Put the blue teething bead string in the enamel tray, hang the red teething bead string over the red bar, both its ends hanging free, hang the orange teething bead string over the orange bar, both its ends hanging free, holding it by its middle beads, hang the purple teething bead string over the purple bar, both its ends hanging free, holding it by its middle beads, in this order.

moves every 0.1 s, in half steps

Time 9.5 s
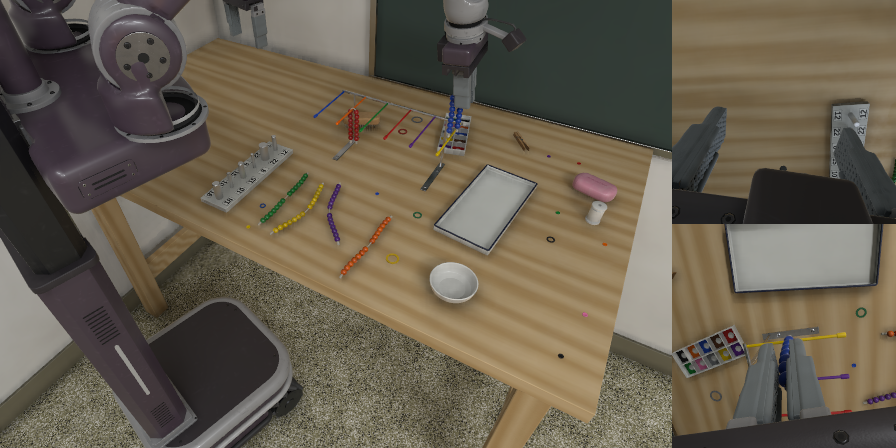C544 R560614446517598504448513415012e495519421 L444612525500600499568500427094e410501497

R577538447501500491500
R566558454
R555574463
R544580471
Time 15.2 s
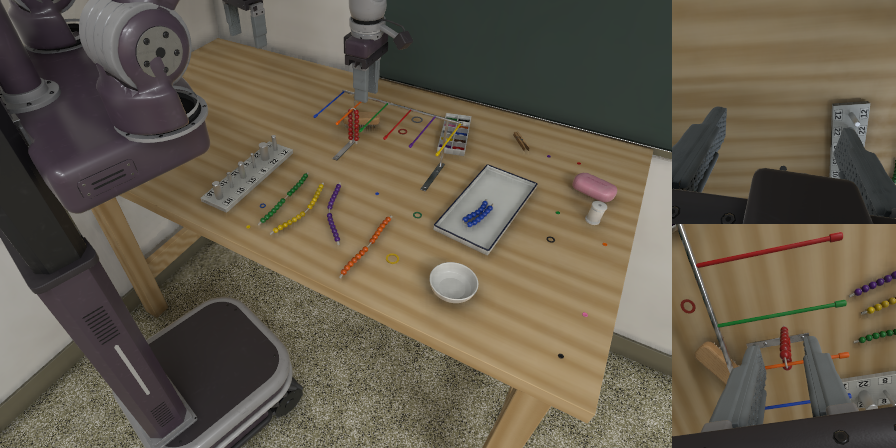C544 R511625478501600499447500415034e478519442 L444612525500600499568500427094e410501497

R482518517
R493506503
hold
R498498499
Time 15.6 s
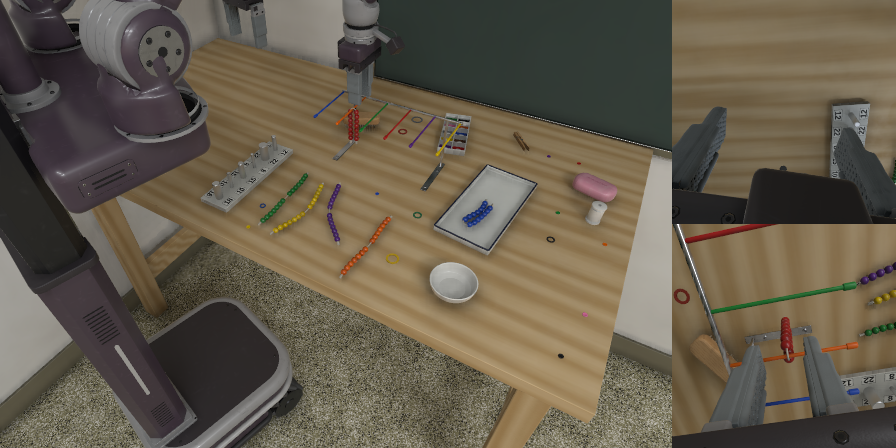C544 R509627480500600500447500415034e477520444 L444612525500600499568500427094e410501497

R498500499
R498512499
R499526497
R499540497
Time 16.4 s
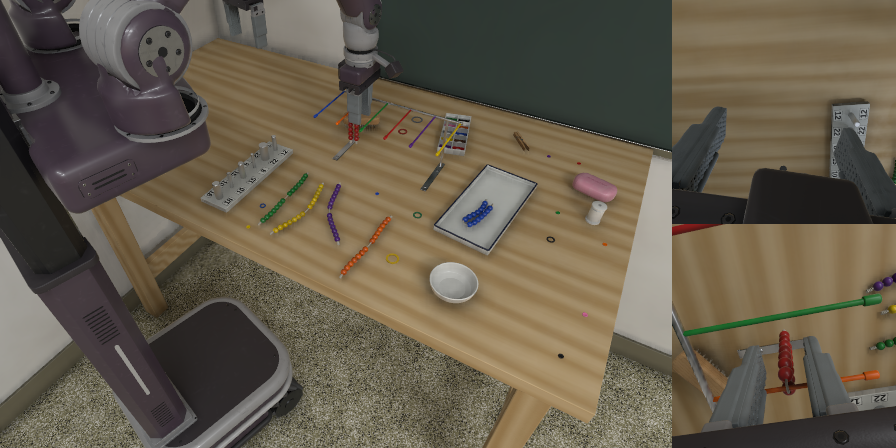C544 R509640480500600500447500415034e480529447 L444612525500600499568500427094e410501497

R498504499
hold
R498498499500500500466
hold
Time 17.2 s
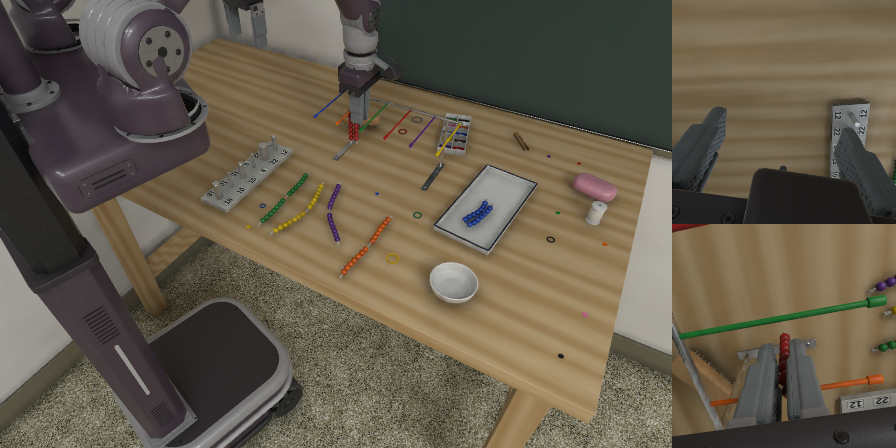C544 R509641480500600500447500415012e480530447 L444612525500600499568500427094e410501497

hold
R499498497
hold
R499498497
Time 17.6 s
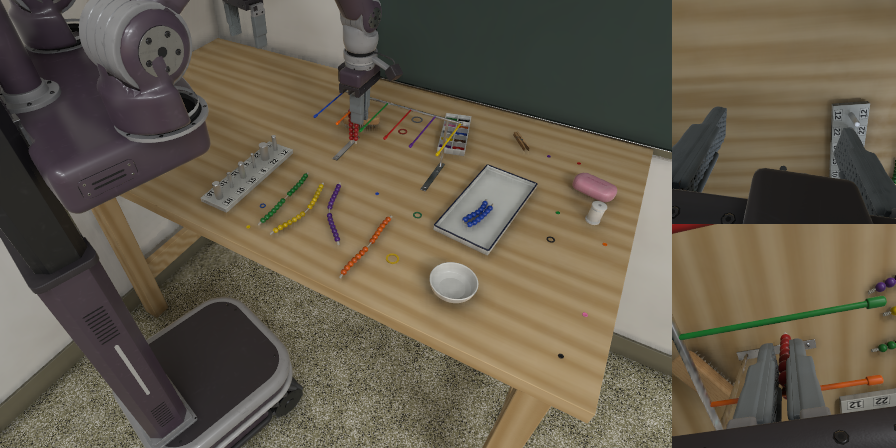C544 R509641480500600500447500415012e480530447 L444612525500600499568500427094e410501497

hold
hold
hold
R501484498499500497500
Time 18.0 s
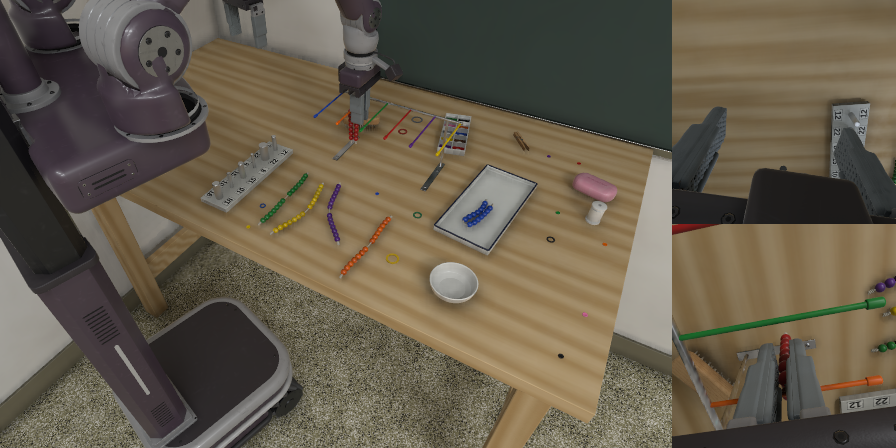C544 R509641480500600500447500415012e480530447 L444612525500600499568500427094e410501497

R501464498498500496500
R499440497495500492500
R501422498493500489500
R502410497491500488500
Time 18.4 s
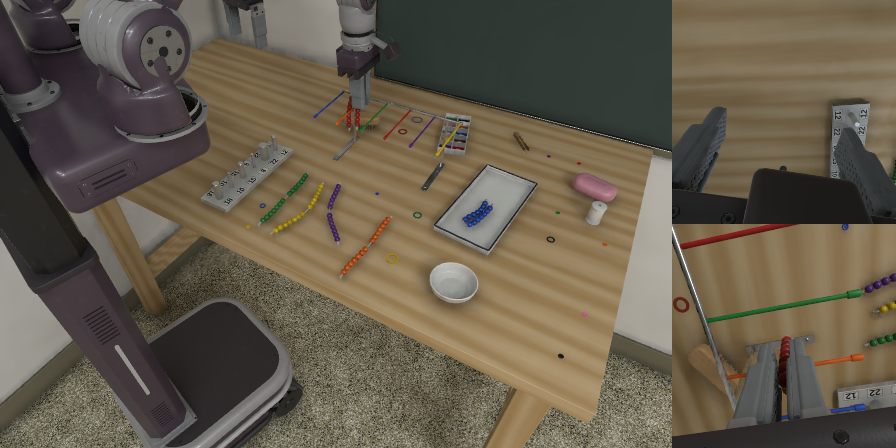C544 R510629479506600497447501415012e476521445 L444612525500600499568500427094e410501497

R505406496490500489500
R512422491492500490500
R526440485493500489500
R546462474489500484500
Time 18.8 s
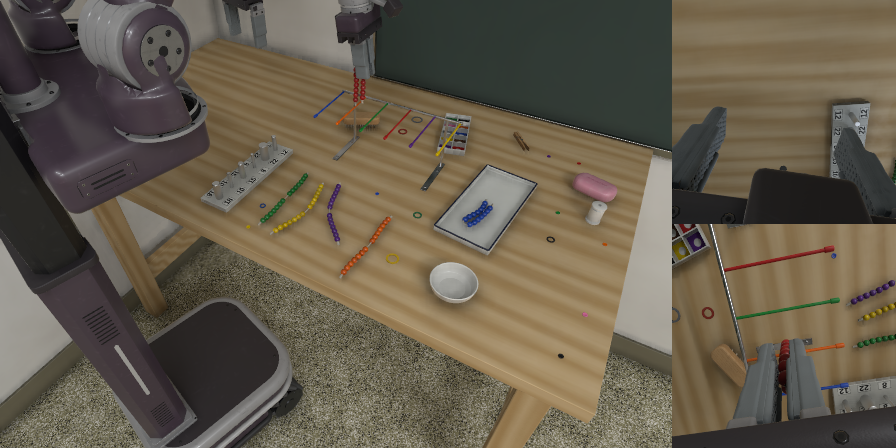C544 R512613478513599493447501415012e471511441 L444612525500600499568500427094e411501497

R565478467485500479500
R573490461482500475500
R576496460483500473500
R559500468488498478500
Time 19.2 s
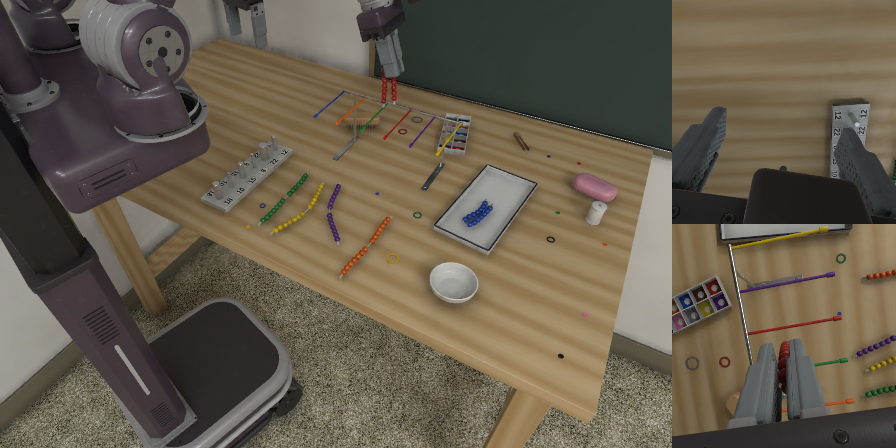C544 R526609471528594482447500415012e475513440 L444612525500600499568500427094e410501497

R540498477492498483500
R518498490
R504500498498500496500
R498500499
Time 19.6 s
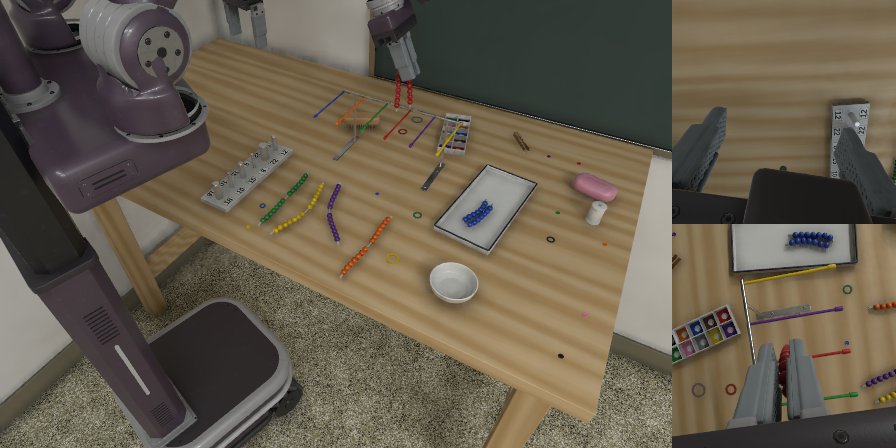C544 R534609467537590477447500415012e476515441 L444612525500600499568500427094e410501497

hold
hold
R498512496
R498528496
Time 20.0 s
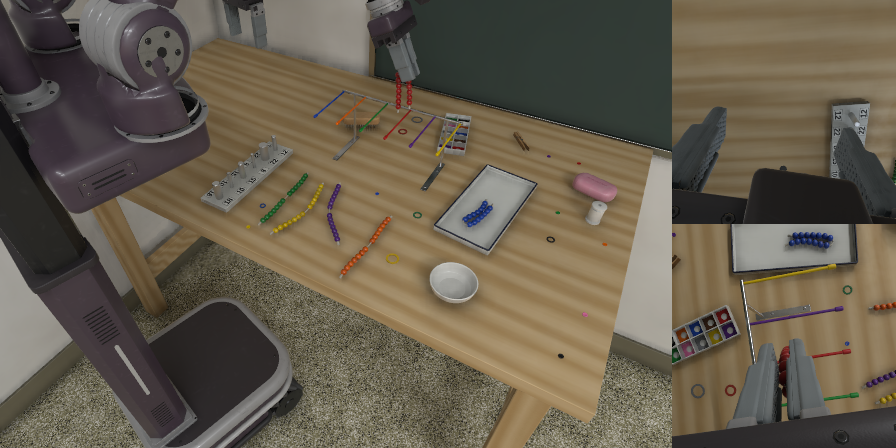C544 R534610467537590477447500415012e476515441 L444612525500600499568500427094e410501497

R499546497502500501500
R499558497503500502500
R502562497506500509500
R503562495509500515500
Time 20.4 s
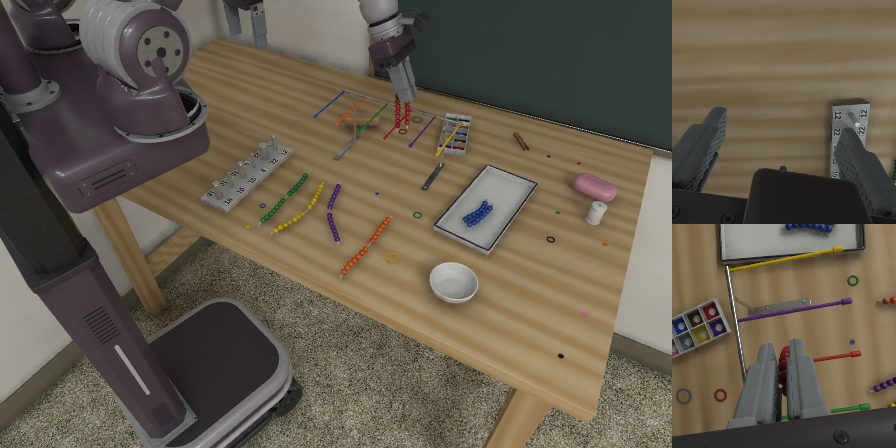C544 R534623467534591478447500415012e480523443 L444612525500600499568500427094e410501497

R504562493513500517500
R506558494514500516500
R504546493511500513500
R502532497506500509522
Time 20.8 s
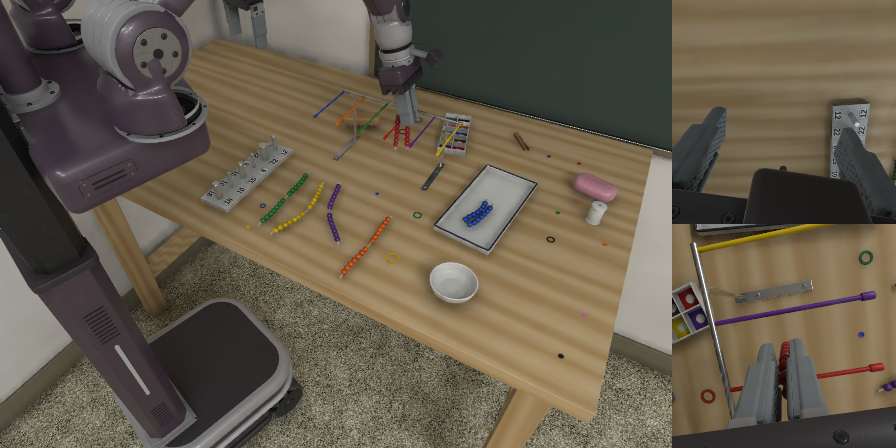C544 R536636466522596486447500415012e487530442 L444612525500600499568500427094e410501497

R499516497504500505500
hold
hold
hold
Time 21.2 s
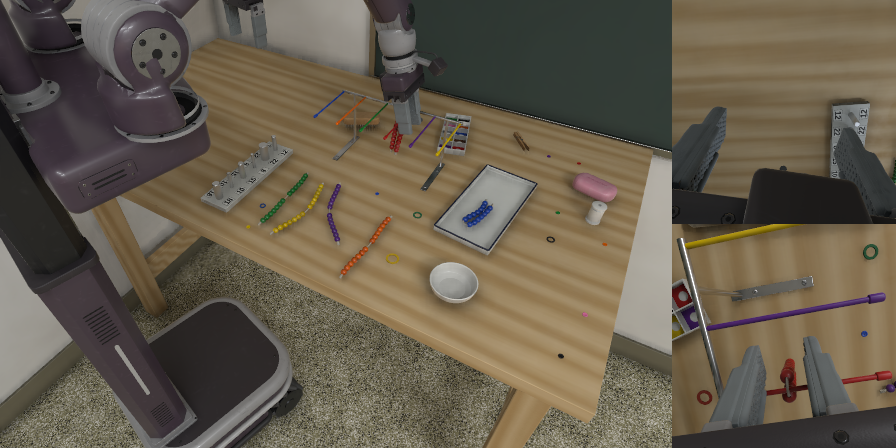C544 R536638466520597487447500415034e488532441 L444612525500600499568500427094e410501497

hold
hold
R498478499
R498456499
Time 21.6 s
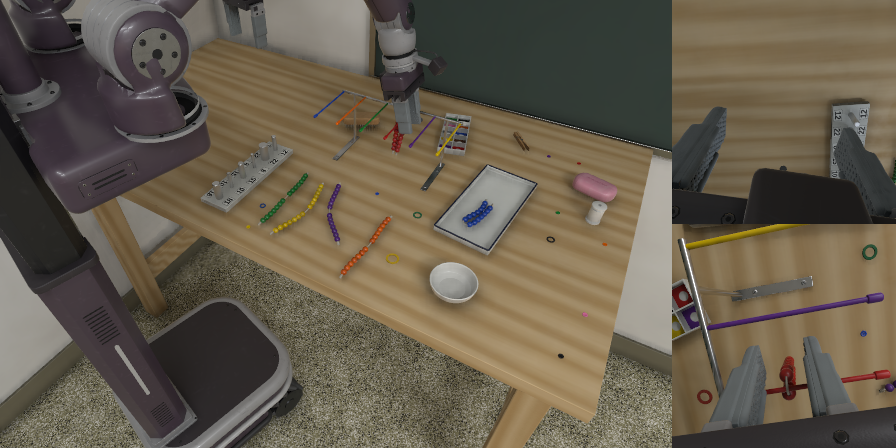C544 R536636466520597487447500415034e488531441 L444612525500600499568500427094e410501497

R495444490501504498500
R490444478501510498500
R484462465505518503500
R478482456509528505500
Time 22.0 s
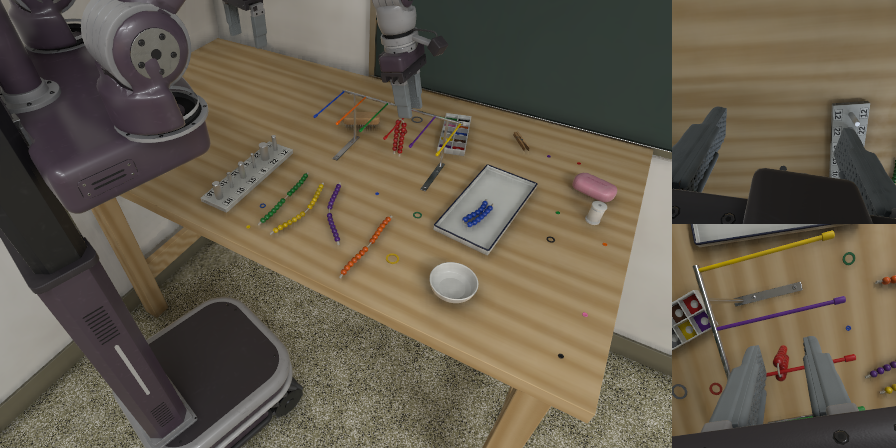C544 R535626463521597488443502418034e485521437 L444612525500600499568500427094e410501497

R476492450510534506500
R475494449512534507500
R475496449511532509500
R475498449510532511500
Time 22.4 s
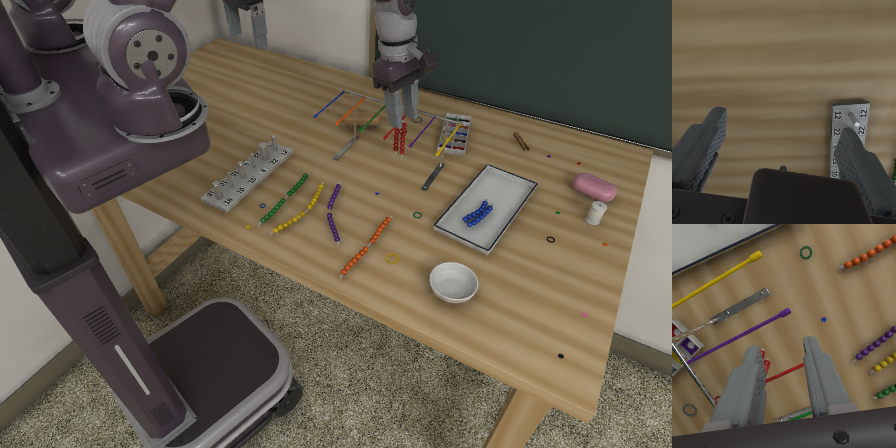C544 R529625450512599493422505437034e485515429 L444612525500600499568500427094e410501497

R475502449510534511500
R475506452510534511500
R475510452507532511500
R475514452505532510500
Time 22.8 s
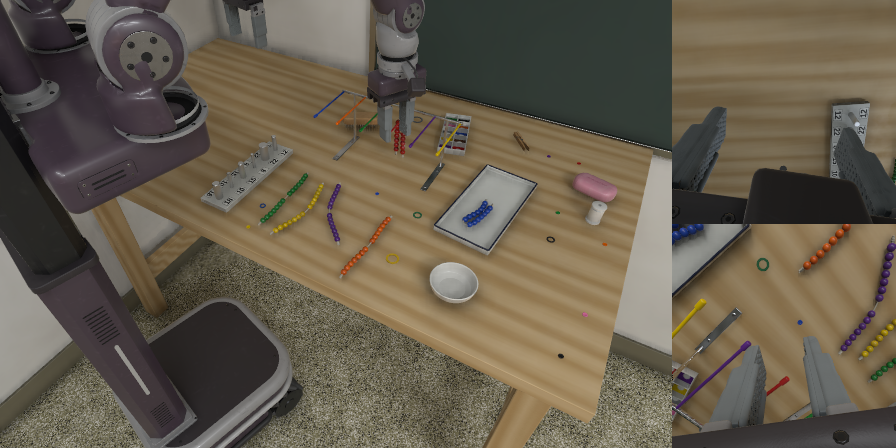C544 R524626440503600499409502459034e486513422 L444612525500600499568500427094e410501497

R477520453504534505500
R478524451502536501500
R477530453500536500500
R481534455500536500500
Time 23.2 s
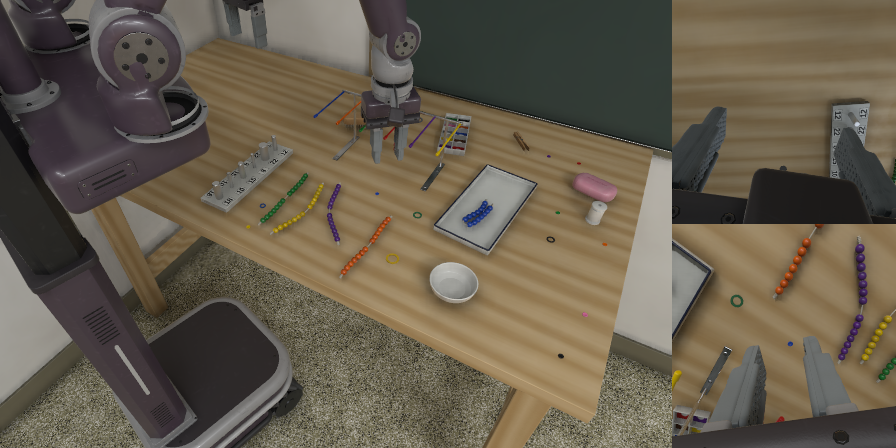C544 R519632429500600501401500486034e488514416 L444612525500600499568500427094e410501497

R481536458499534502500
R480536460497534501500
R482538461498536499500
R482538461500536500500
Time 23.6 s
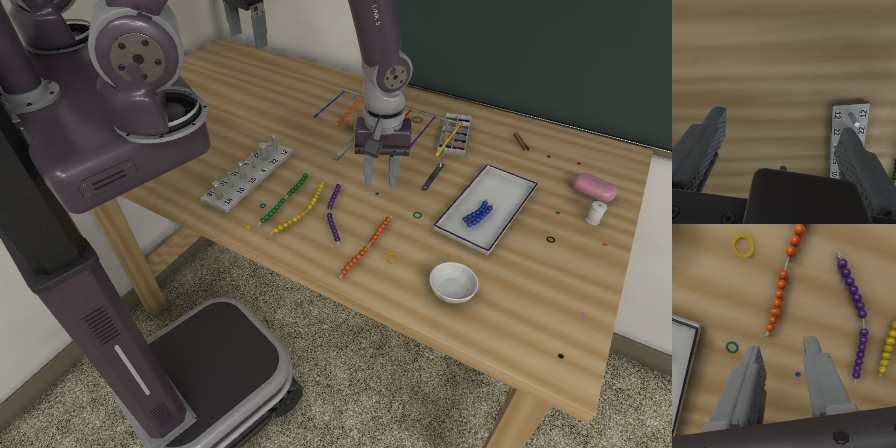C544 R516641420500600500401500513034e492519412 L444612525500600499568500427094e411501497

R482538461500536500500
R482540461498534499500
R484540462498534499500
R483540463500536500500
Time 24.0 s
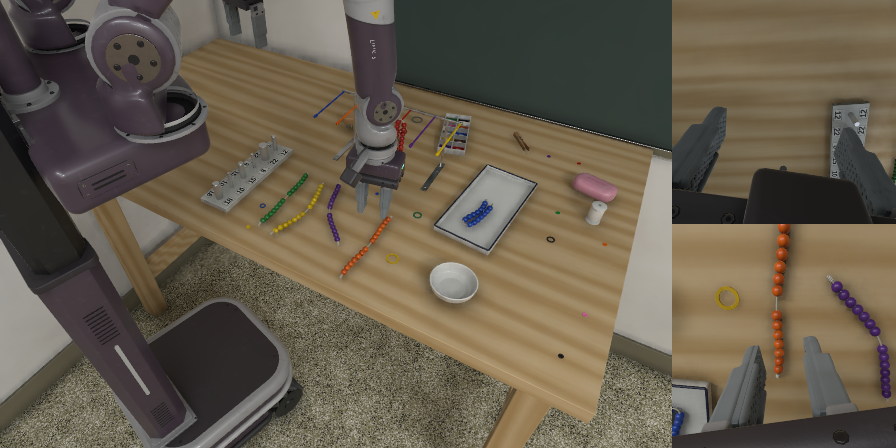C544 R512650411500600500408500540034e496526408 L444612525500600499568500427094e410501497

R485536467501532498500
R486528473499524497500
R492514486498514499500
R496504495
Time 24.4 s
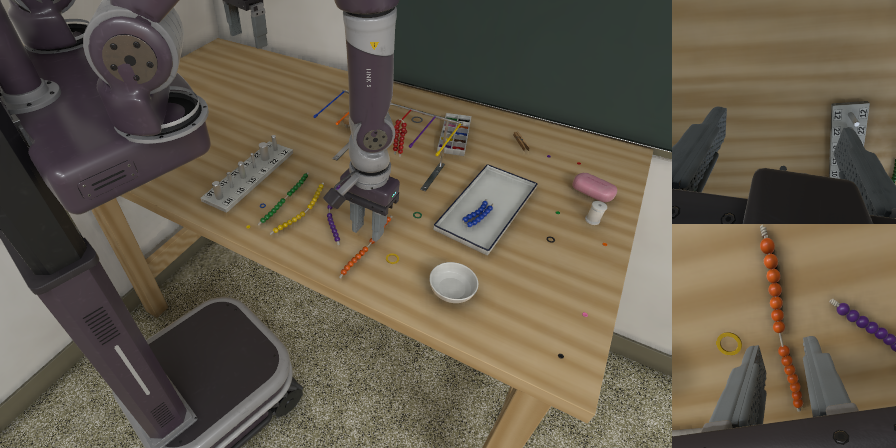C544 R510657406500600500417500556034e498531404 L444612524500600499568500427094e411501497

R498498499
hold
hold
R500508500500500500490
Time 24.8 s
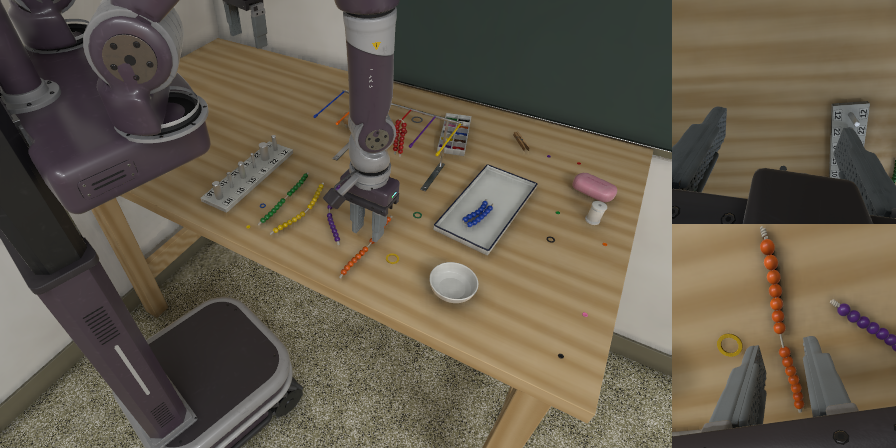C544 R510657406500600500417500556034e498531404 L444612525500600499568500427094e411501497

R500520500e500522500 Le501500503
R500530500e498532499 Le503500502
R500534500e503536499 Le503500502
R500530500501498498500e507530500
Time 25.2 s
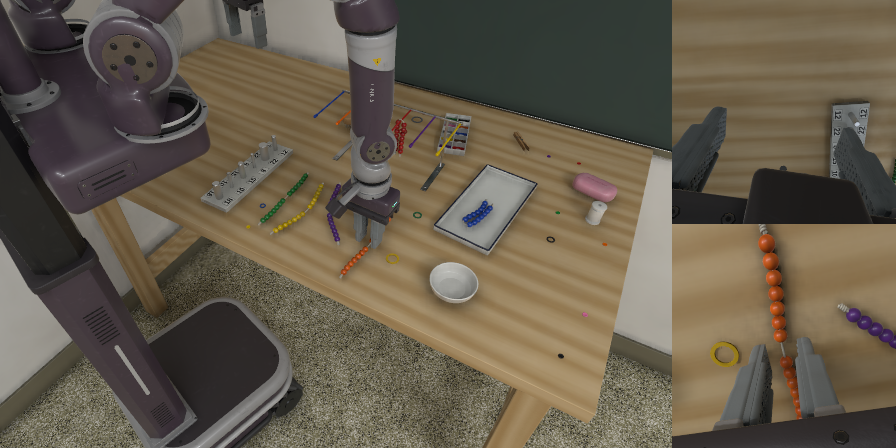C544 R511664406500600500417500557024e499538404 L444612525500600499568500427094e411501498

R498522499e504524500 Le502502501
R498510499
hold
hold
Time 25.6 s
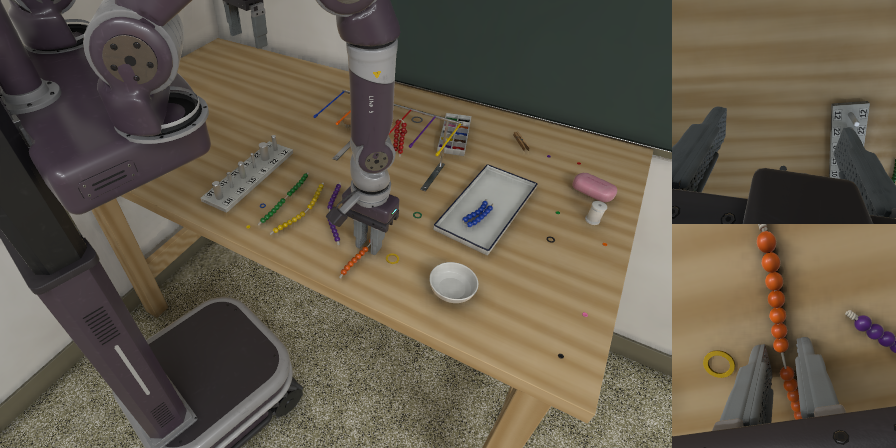C544 R511667406500600500417500556024e499541404 L444612525500600499568500427094e411501498

R499498502500500500476
hold
R498498499
hold
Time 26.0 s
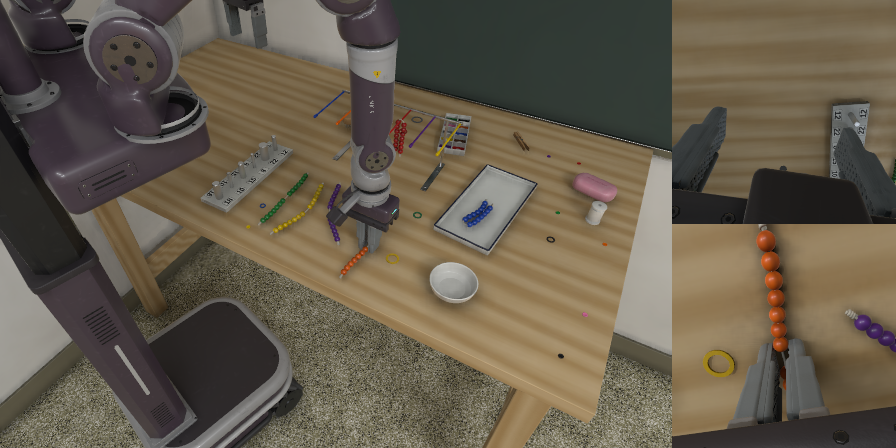C544 R511667406500600500417500556011e499541404 L444612525500600499568500427094e411501498

hold
hold
R497480501500498500500
R499460502500496500500
R498436499500492500500
